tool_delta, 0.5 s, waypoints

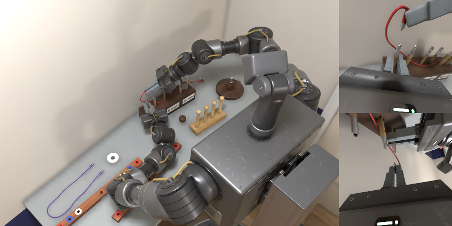R -85 1066 1004, -79 57 -22, 26 0 -97, 6. L -91 1155 997, -36 18 92, 93 0 37, 11. Base. Camera 1246, 1 77 64, 100 -1 0

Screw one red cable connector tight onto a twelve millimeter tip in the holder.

R516506506488500492495 L500500500500501500497 B500500500
